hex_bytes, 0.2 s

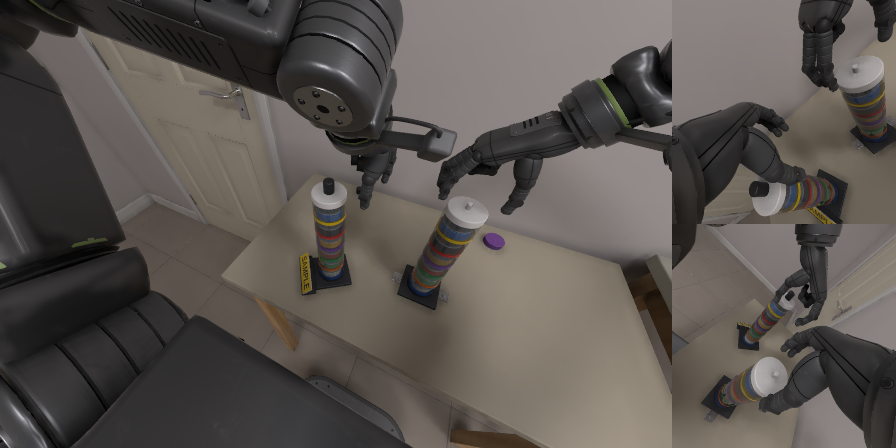R 194 211 233, 0 100 0, -90 0 44, 69, tips 13 -1 104, 20 80 105, 5 81 106, -8 34 50, -18 34 46. L 56 216 261, 0 100 0, -44 0 -90, 54, tips 12 -6 105, 20 -72 105, 5 -73 105, -8 -34 55, -18 -32 50. Base. Camera 489, 0 75 66, 100 0 0

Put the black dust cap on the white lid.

7FF8067F88008008002D77FF8137FC7FA7F18018017E38008018067EE7F27F97FA800800800800800800541800800800800800800800800800800800800800800800800800800
